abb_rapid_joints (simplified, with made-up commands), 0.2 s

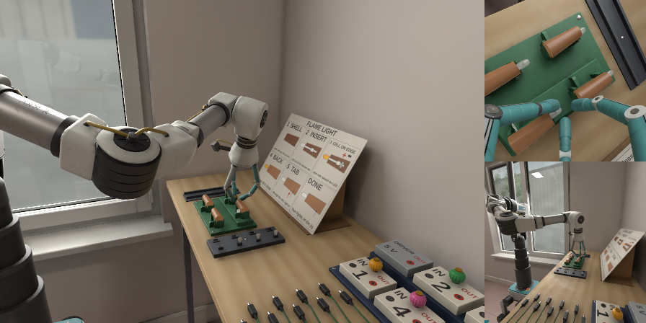R joints 63 29 -63 85 78 -83 18, 653 -59 66, -1 36 -93, 86 47 18, 16, tips 0 -14 200, 13 8 199, -13 7 200. Torso joints 363. Base. Camera 348 -911 492, 34 88 -33, 94 -35 0
MoveAbsJ [63.1,29.0,-63.1,85.1,77.8,-83.3,18.1], v10, fine, tool0;
g_MoveTo 16.4;
Set_thumb [0.0,-14.4,200.0];
Set_index [12.5,7.6,199.5];
Set_middle [-12.7,7.3,199.5];
Set_torso [363.0];
Set_base [0.0,0.0,0.0];

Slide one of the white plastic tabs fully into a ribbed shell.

MoveAbsJ [63.0,29.0,-63.1,85.1,77.7,-83.2,17.8], v10, fine, tool0;
g_MoveTo 16.5;
Set_thumb [0.0,-14.5,199.9];
Set_index [12.5,7.9,199.5];
Set_middle [-13.1,7.0,199.5];
Set_base [0.0,0.1,0.0];
